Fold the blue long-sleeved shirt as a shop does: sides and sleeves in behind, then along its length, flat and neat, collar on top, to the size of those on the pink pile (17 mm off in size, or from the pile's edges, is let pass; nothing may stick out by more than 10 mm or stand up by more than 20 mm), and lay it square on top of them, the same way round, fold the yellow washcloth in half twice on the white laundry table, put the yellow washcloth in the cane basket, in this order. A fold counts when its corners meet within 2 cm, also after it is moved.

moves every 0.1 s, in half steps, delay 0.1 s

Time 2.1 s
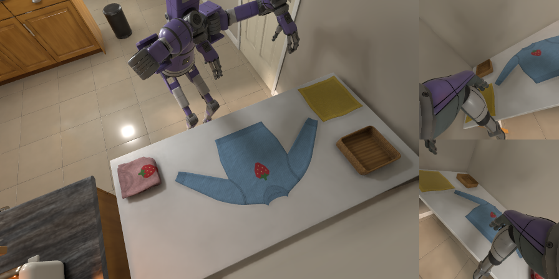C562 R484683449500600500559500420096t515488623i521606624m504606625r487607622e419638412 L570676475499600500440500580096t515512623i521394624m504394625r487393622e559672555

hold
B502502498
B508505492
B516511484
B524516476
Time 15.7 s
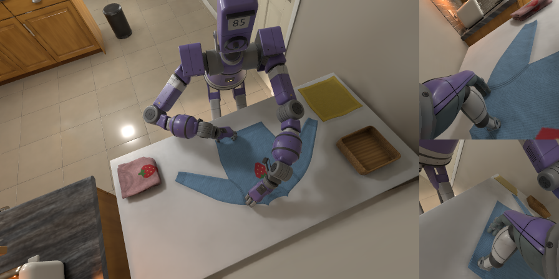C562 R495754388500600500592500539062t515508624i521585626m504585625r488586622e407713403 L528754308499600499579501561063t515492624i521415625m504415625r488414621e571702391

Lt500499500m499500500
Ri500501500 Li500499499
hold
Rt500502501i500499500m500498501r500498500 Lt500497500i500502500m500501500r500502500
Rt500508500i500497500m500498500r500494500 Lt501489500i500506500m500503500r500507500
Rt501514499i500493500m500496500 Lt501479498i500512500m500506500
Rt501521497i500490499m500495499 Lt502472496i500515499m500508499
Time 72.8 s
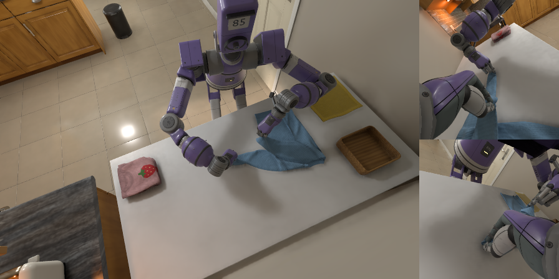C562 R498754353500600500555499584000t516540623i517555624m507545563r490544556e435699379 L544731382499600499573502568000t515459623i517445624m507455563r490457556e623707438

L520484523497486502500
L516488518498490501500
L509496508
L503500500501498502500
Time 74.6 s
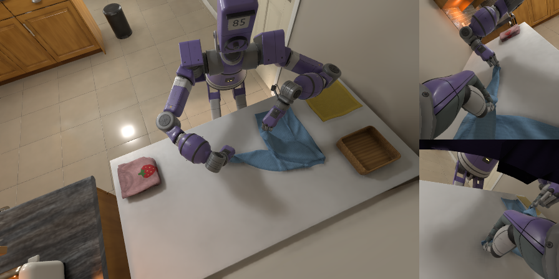C562 R494746356499600500552501586000t516540623i517555624m507545563r490544556e429696380 L548728387497600497567504574000t515459623i517445624m507455563r490457556e626703444

R486494521500496500500
R484500522502494499500
R484502525503494500500
R483502528501496502500
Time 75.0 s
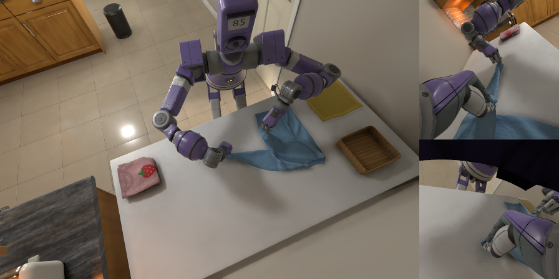C562 R490745360500600500549500587000t516540623i517555624m507545563r490544556e425696382 L548728387497600497567504574000t515459623i517445624m507455563r490457556e626703444

R483502528500496500500
R485502527500496500500e476494511
R488500524500496500500
R490500520
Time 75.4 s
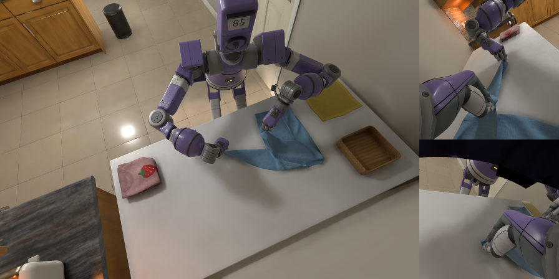C562 R487746366499600500546501589000t516540623i517555624m507545563r490544556e420696385 L548728387497600497567504574000t515459623i517445624m507455563r490457556e626703444

R494502512
hold
R500500500
hold
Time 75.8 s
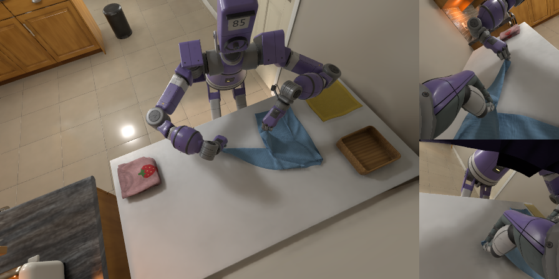C562 R486746369499600500546500589000t516540623i517555624m507545563r490544556e419696386 L548728387497600497567504574000t515459623i517445624m507455563r490457556e626703444

hold
R500500500500498500500
hold
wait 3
R500502500e501498502 L500502500e502492506
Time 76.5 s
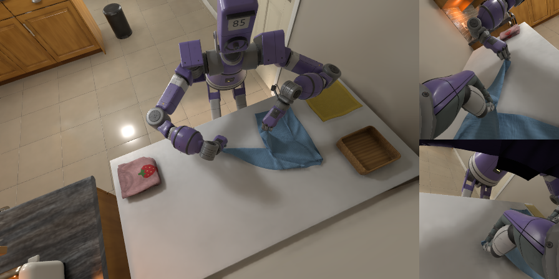C562 R486746369499600500545500589000t516540623i517555624m507545563r490544556e419696385 L548728387497600497567504574000t515459623i517445624m507455563r490457556e626703444

Re501494502 Le502488509
Re502490503 Le502486509
Re502488503 L500502500e500486510
R500502500e504484505 Le498482511
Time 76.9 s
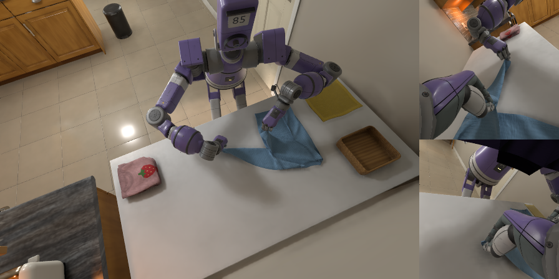C562 R486746368499600500545501589000t516540623i517555624m507545563r490544556e419694386 L548728387497600497567504574000t515459623i517445624m507455563r490457556e626700445

Re504482505 Le498480514
Re505478506 Le498476514
Re506476505 Le497474515
Re508474507 L500502500e497472515
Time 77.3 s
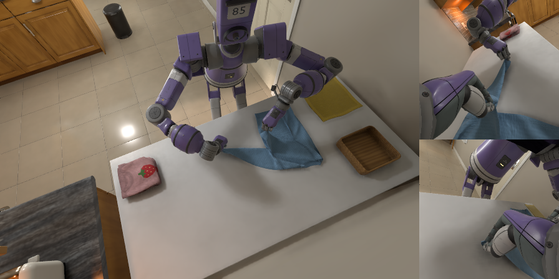C562 R486746369499600500545500589000t516540623i517555624m507545563r490544556e421689387 L548728387497600497567504575000t515459623i517445624m507455563r490457556e625695448

R498502501e509474508 Le497470515
Re512474509 Le494470515
R500502500e513472508 Le494470515
Re514470509 Le494470515
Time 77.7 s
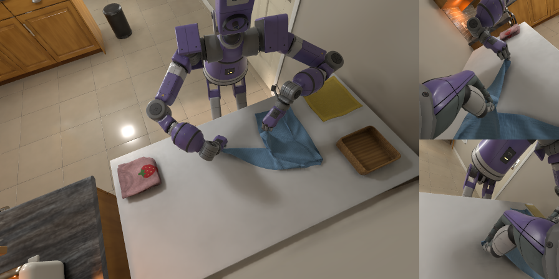C562 R486746369499600500545500589000t516540623i517555624m507545563r490544556e423683389 L548728387497600497567504574000t515459623i517445624m507455563r490457556e624688451

Re517470509 Le492470513
Re518470511 Le492470513
Re518472511 Le491470512
Re518476511 Le491474512
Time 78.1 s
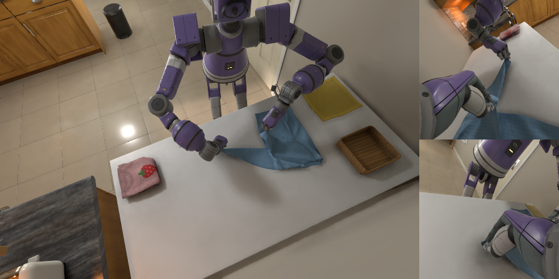C562 R486746368499600500545500589000t516540623i517555624m507545563r490544556e427677391 L548728387497600497567504574000t515459623i517445624m507455563r490457556e622682454

R500498500e517478509 Le492478509
Re513482508 L500498500e493482508
Re510486507 Le495486506
R500498500
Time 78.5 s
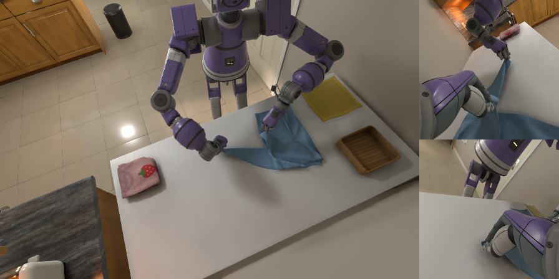C562 R486746369499600500545500589000t516540623i517555624m507545563r490544556e431673393 L548728387497600497567504574000t515459623i517445624m507455563r490457556e621678456

L500496500
hold
hold
hold
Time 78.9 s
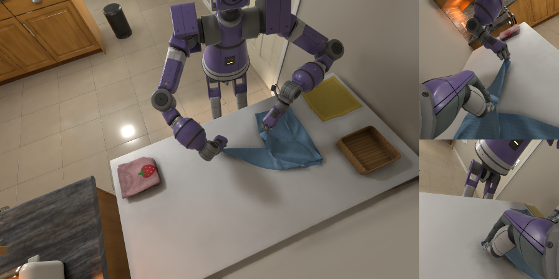C562 R486746369499600500545500589000t516540623i517555624m507545563r490544556e431673393 L548728387497600497567504574000t515459623i517445624m507455563r490457556e621677456

hold
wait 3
L508496504494496502500
L516492511489492506500
L522490516489490508500
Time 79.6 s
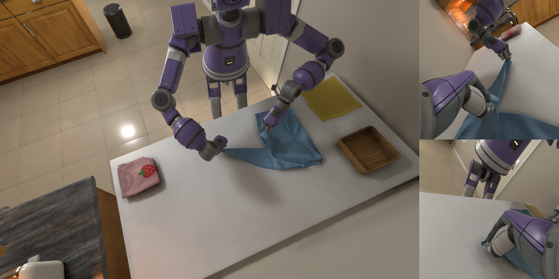C562 R486746368499600500545500589000t516540623i517555624m507545563r490544556e431673393 L550727388495600493564508576000t515459623i517445624m507455563r490457556e622676459

L526490518487488510500
L527490519484486509500i506531482
L530490523483486511500
L531490524481484512500
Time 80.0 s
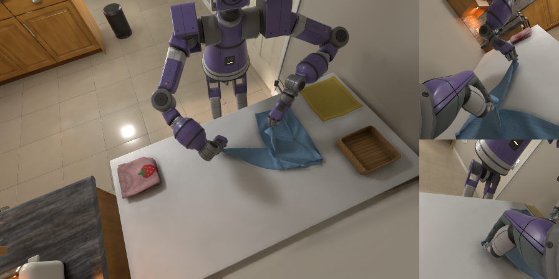C562 R486746368499600500545500589000t516540623i517555624m507545563r490544556e431673393 L556724392488597479554524581000t514459623i517445624m507455563r490457556e627667471

L531492524481484512500
L528494524483484511500
L530496523483484511500
L528498524484484509500
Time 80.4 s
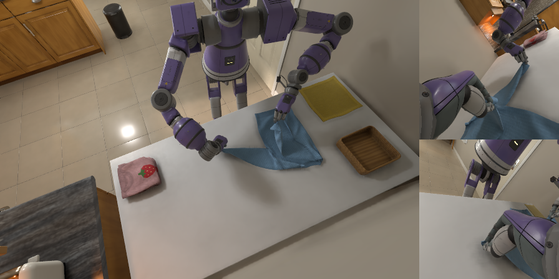C562 R486746369499600500545500589000t516540623i517555624m507545563r490544556e431673393 L563723397484592465541538583000t514459623i517445624m507455563r490457556e629658481

L529502528486482505500e503462520
L529502528485478504500e504460502
L529500528484476505500e506462491
L526502528485474504500e504476489
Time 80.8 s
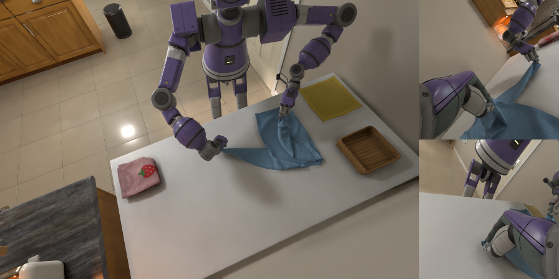C562 R486746369499600500545500589000t516540623i517555624m507545563r490544556e432672393 L569723402487588453526548583000t514459623i517445624m507455563r490457556e630650482

L526500528484474502500
L527502529484474502500
L527504529487474502500
L526506528488474501500
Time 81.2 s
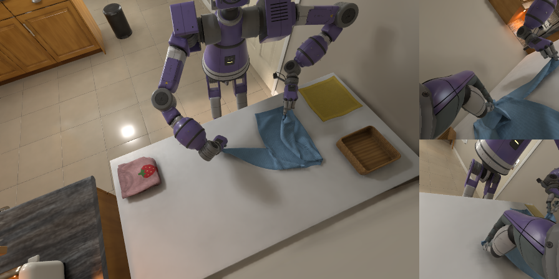C562 R486746368499600500545500589000t516540623i517555624m507545563r490544556e432672393 L574723408495582443511557582000t514458623i517445624m507455563r490457556e630650483

L523506527488476501500
L522508526488478501500
L520508523490480500500
L517510522491482502500e484530542
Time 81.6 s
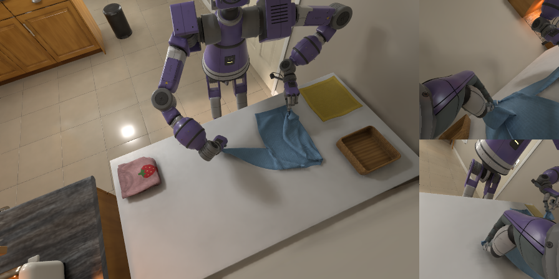C562 R486746368499600500545500589000t516540623i517555624m507545563r490544556e432672393 L580725413505577436496564577000t514458623i517445624m507455563r490457556e628656491

L515508519491484502500e485526539
L514506515493488500500e486520531
L506504505497494500500e494510515
L501502502
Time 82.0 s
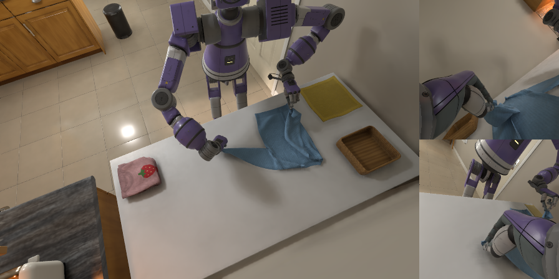C562 R486746369499600500545500589000t516540623i517555624m507545563r490544556e432672393 L582726416510574434490567573000t514458622i517445624m507455563r490457556e625660497

hold
hold
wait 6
L500504503501498502500
L499510508503498500500
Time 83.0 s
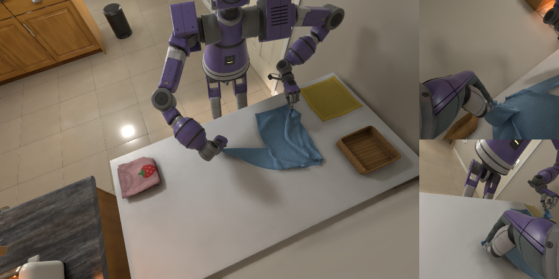C562 R486746368499600500545500589000t516540623i517555624m507545563r490544556e432672393 L582726416510574434489567574000t514458622i517445624m507455563r490457556e625661497

L500516513506496501500
L498518514506496501500
L498520514506496501500
L498524514507494502500
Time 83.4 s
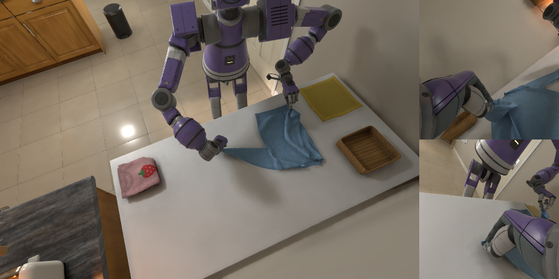C562 R486746368499600500545500589000t516540623i517555624m507545563r490544556e432672393 L582730419511577437487564576000t514458622i517445624m507455563r490457556e623663500

L497526515507494502500
L497528515507494502500
L495528514508494501500
L494528512510496503500
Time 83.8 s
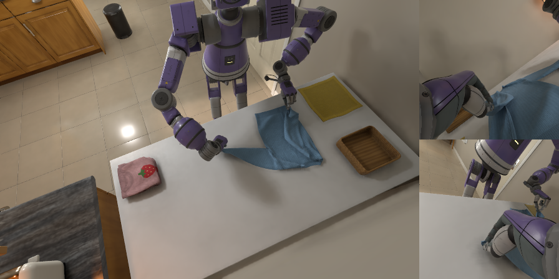C562 R486746368499600500545500589000t516540623i517555624m507545563r490544556e432672393 L581736422513581442482559579000t514458623i517445624m507455563r490457556e620667504

L493528510510496503500
L493528510510496503500
L492526509510498503500
L492526506510498503500
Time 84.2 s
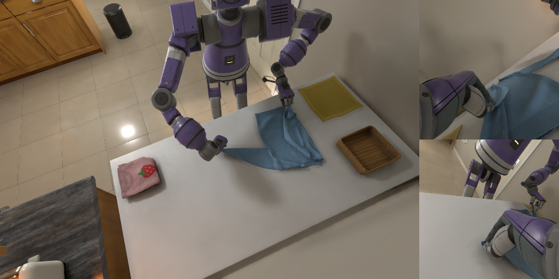C562 R486746368499600500545500589000t516540623i517555624m507545563r490544556e432672393 L580743425513585448479553582000t514458623i517445624m507455563r490457556e617671507

L491524504508498501500
L491522504508498501500
L492518503507500502500
L494514502504500502500
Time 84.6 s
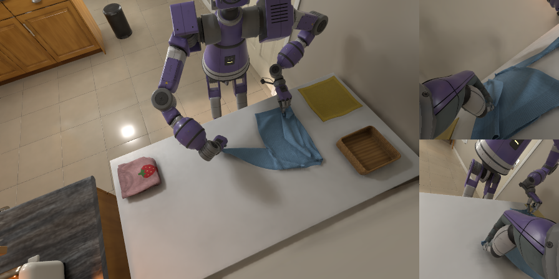C562 R486746368499600500545500589000t516540623i517555624m507545563r490544556e432672393 L578748426512588454477548585000t514458623i517445624m507455563r490457556e615675508

L498508501503500500500
hold
L500500500
hold
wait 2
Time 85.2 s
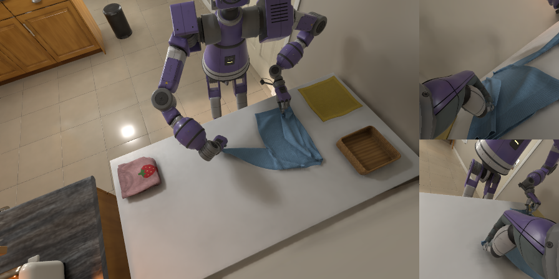C562 R486746368499600500545500589000t516540623i517555624m507545563r490544556e432672393 L577749426512588455477547585000t514458623i517445624m507455563r490457556e615675508

L496502498
L493502498
L492502499
L492502499i506531482
L494502499t504477489i504524488m500500502r500501502
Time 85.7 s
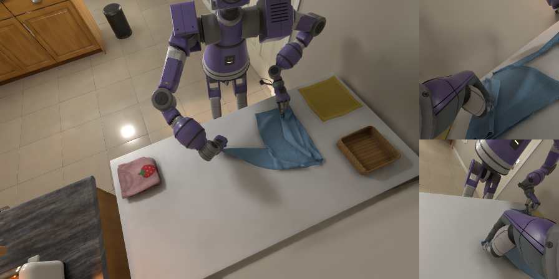C562 R486746368499600500545500589000t516540623i517555624m507545563r490544556e432672393 L576749426512588455477547585000t514458623i517445624m507455563r490457556e613677509

Lt502494498i501508497m500501505r500501505
Lt501509502i498494501m500503508r500502509
Lt501511502i498492501m500501508r500502508
Lt502512502i498491501r500501505
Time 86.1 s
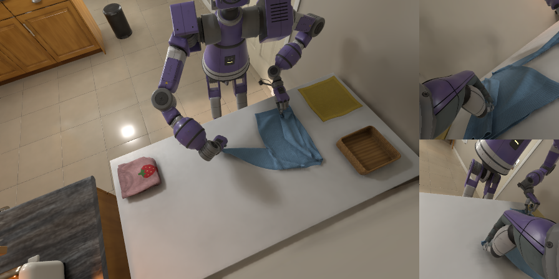C562 R486746368499600500545500589000t516540623i517555624m507545563r490544556e432672393 L575749426512588455477547585000t514462623i516443624m507457569r490459562e613677509

Lt500506501i499496501m500499503r500500502
Lt500501500m500500502r500500501
Lt500501500i500498500
Lt500502500
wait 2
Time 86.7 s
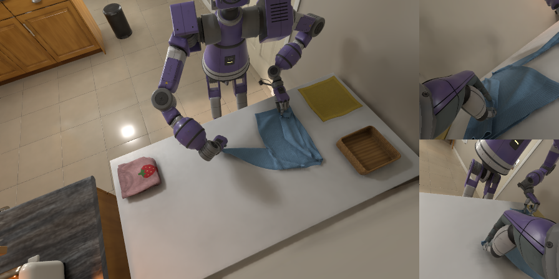C562 R486746368499600500545500589000t516540623i517555624m507545563r490544556e432672393 L575749426512588455477547585011t515472625i515435625m507456574r490460566e613677509

L498500501t500502500i500498500
L496496508t500503500i500497500
L494492515t500502500i500498500
L491488522t500503500i499497500
L487484530
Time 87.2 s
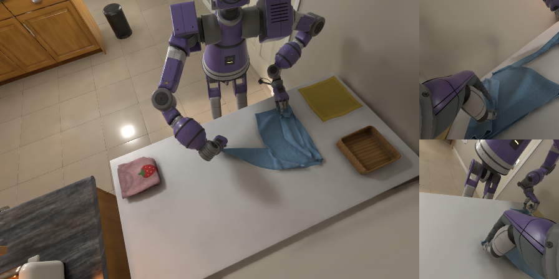C562 R486746368499600500545500589000t516540623i517555624m507545563r490544556e432672393 L574748428512588455477547585014t515474625i515433625m507456574r490460566e613676510

L487478532t501503500i500497500e505482506
L487474535t500502500e511476504
L491468532500506500500t500503500i500497500
L493464528500514500500t500502500i500498500
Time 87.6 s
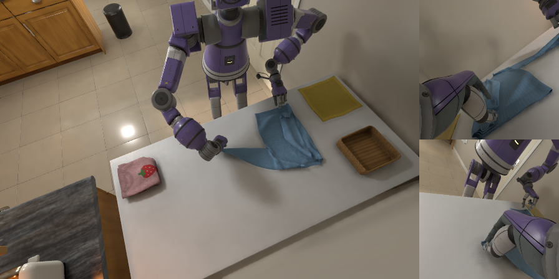C562 R486746369499600500545500589000t516540623i517555624m507545563r490544556e431672393 L571742436511588455479547586019t515477625i515429625m507456574r490460566e616670510

L497466520499522498500t500503500i500497500
L501472512500524500500
L501484504500516500500
L500496500
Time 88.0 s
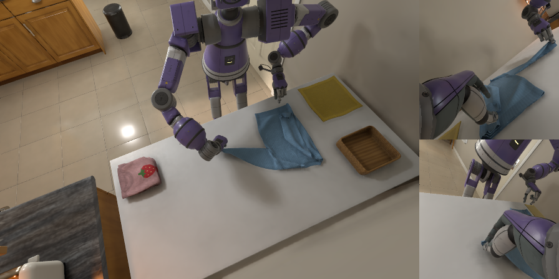C562 R486746368499600500545500589000t516540623i517555624m507545563r490544556e431672393 L571736439504588453492547588023t515480625i515426625m507457574r490460566e624659502

hold
hold
hold
hold
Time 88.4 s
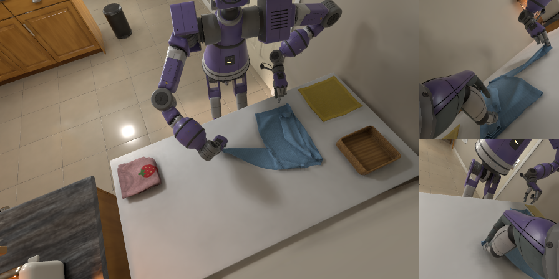C562 R486746368499600500545500589000t516540623i517555624m507545563r490544556e431672393 L571736439504588453492547588023t515480625i515426625m507457574r490460566e624659502

R500500500497500502500 L501500482498506501500t500501500i500499500
R500500503492500503500 L501502462496512501500t500502500
R501498502490500503500 L501504449496514501500i500499500
R501498502488500504500 L500504444496518501500t500502500i500498500
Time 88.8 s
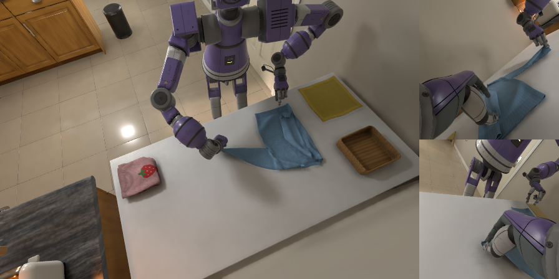C562 R486745369497600494545507589000t516540623i517555624m507545563r490544556e430671393 L571736430499587451500549587025t515481625i515425625m507457574r490460566e625660499

R501498502488500507500 L501504439493520500500
R500500503486498508500 L503504432493522500500t500502500i500498500
R500500503485498507500 L503504428491526502500
R501500504483500508500 L501504429491528502500t500502500i500498500
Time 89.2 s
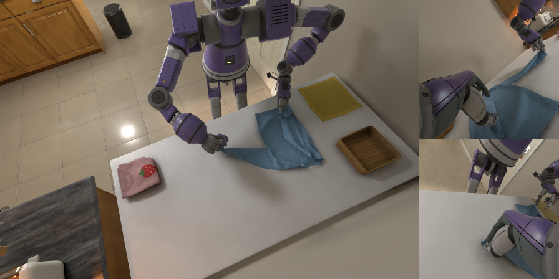C562 R486745369492598483544519588000t516540623i517555624m507545563r490544556e428670394 L571737415489584446515555582028t515483625i515423625m507457574r490460566e626661495

R502500503482500509500 L502502430494528499500
R500498503482498509500 L502500433500528497500t501502500i500498500
R500500503482498509500 L502500433506528495500t501503500i500497500
R501500504482500509500 L500500437511528492500t500502500i500498500
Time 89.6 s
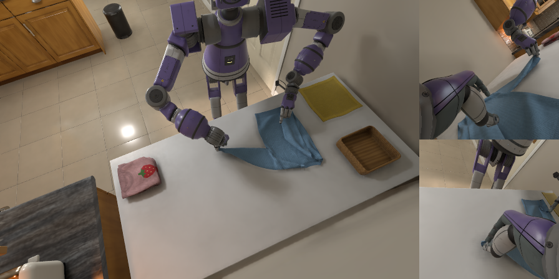C562 R486745369485594469541535584000t516539623i517555624m507545563r490544556e426668394 L571738400481585451534552578032t515486625i515420625m507457574r490460566e626665490

R501500504480500510500 L498500441513528490500t500504500i500497500
R501502504480498510500 L494498446513528490500t500502500
R502502503483498508500e502490496 L492496453511526492500t500504500i500496500
R501500502486498505500 L494496459510522493500
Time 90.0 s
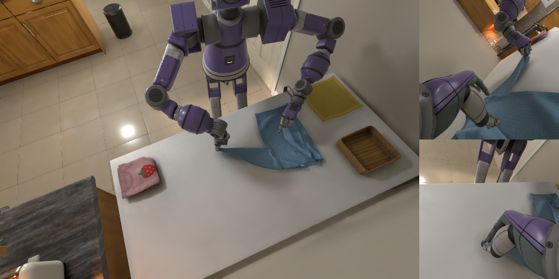C562 R486745369480588457538547579000t516539623i517555624m507545563r490544556e426667393 L570738391479590462551543574036t515488625i515418625m507457574r490460566e626668481

R501500502486500505500 L495496464508518491500t500501500i500499500e510476434
R499502506485500507500 L498498461510520490500t500503500i500497500e507476430
R499502506482498509500i506469482 L502496450512526489500t500501500i500499500e499490430
R500502503480498510500 L502496446513530490500t500505500i500496500e490508434
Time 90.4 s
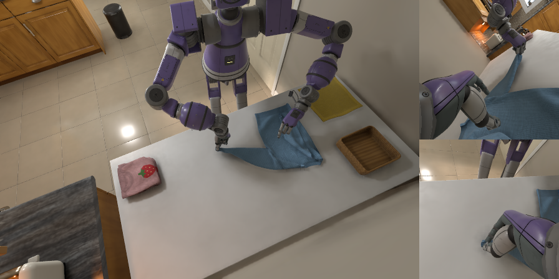C562 R486745370475580445534560572000t516539623i517554624m507545563r490544556e426666393 L570738381480595474567532566040t515491625i515415625m507457574r490460566e627664466

R501502502479498509500 L504498446514530489500t500501500i500499500e486518438
R501502504479496509500t504534482 L508498444514528489500t500505500i500495500
R499504506480498510500 L512500446514528489500t500501500i500499500
R500502503482498509500 L516498445512524489500t500504500i500497500
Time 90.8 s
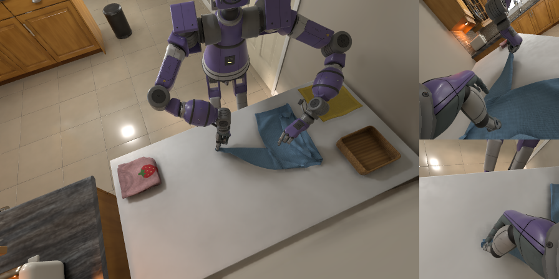C562 R486745370471568433528573562000t516539623i517554624m507545563r490544556e428667392 L572738369483598488582520553046t515495625i515411626m507457574r490460566e623669452

R500504503483498508500 L517504447510518487500i500498500
R498504504483498508500 L521516449509512486500
R498504504483498508500 L524528446506508485500
R499504506485498507500 L526534448505506486500
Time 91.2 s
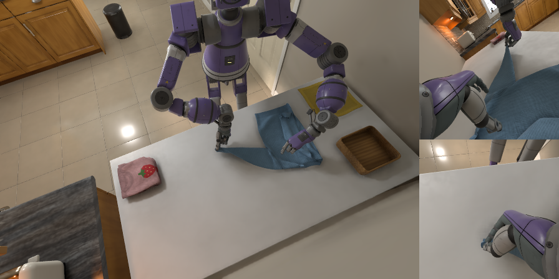C562 R485746370468558425523582553000t516539623i517554624m507545563r490544556e431669392 L577742358492600496588509546049t515497625i515409626m507457574r490460566e616672438

R500502503489498506500 L525536453506506488500
R501502502489498506500 L523534457504506489500
R498502501491498504500 L521530461503504490500
R498500501494498502500 L516520475502502493500
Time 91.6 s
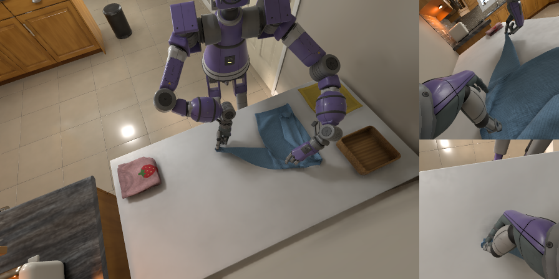C562 R485746370468551420520586547000t516539623i517554624m507545563r490544556e433671392 L582748350498600499590502543049t515497625i515409626m507457574r490460566e605675426

L507508490
R501500502
hold
hold
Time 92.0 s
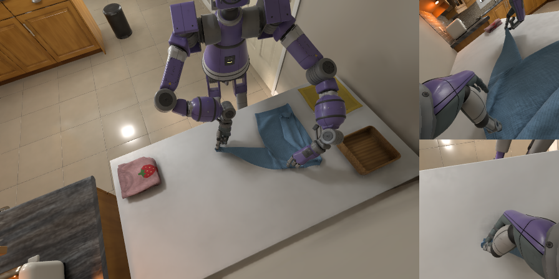C562 R485746371468550420519586546000t516539623i517554624m507545563r490544556e433671392 L583749349500600500591500542049t515497625i515409626m507457574r490460566e603675424

hold
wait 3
L500506503502500499500
L500514503
L500516503
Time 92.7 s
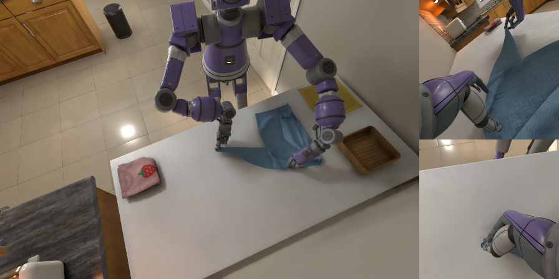C562 R485746370468550420519586547000t516539623i517554624m507545563r490544556e433671392 L583751349500600500591500542049t515497625i515409626m507457574r490460566e603676424

L498510501
L498506501
L498502501
hold
